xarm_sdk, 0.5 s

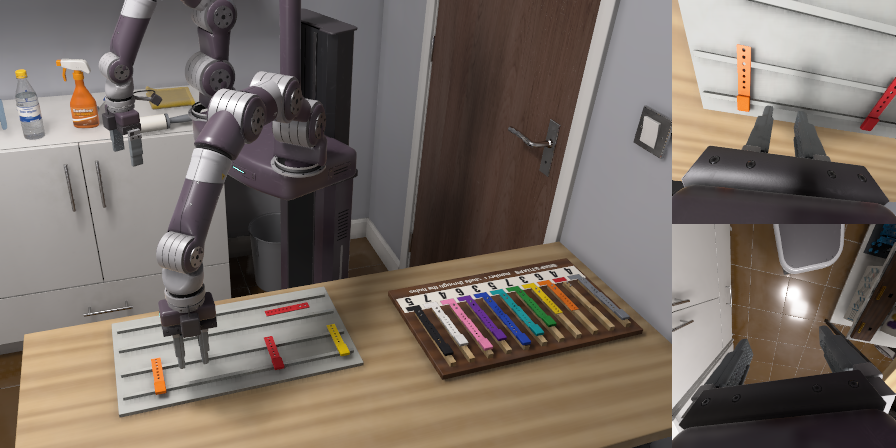R 308 -202 178, 1 -1 -100, 0 100 -1, 94. L 507 445 70, 3 8 -100, -93 38 0, 32. Base. Camera 933 1305 950, -57 -63 -53, -76 65 3
right.set_servo_cartesian([308.3, -202.1, 178.2, -179.7, 0.3, 180.0])
right.set_gripper_position(850)
left.set_servo_cartesian([507.1, 444.7, 69.9, 179.7, 4.9, -112.1])
left.set_gripper_position(286)
base.move(0.0, 0.0, 0.0)

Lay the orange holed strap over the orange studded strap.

right.set_servo_cartesian([308.4, -202.1, 178.0, -179.6, 0.3, 180.0])
left.set_servo_cartesian([567.4, 417.5, 58.1, 180.2, 5.4, -112.0])
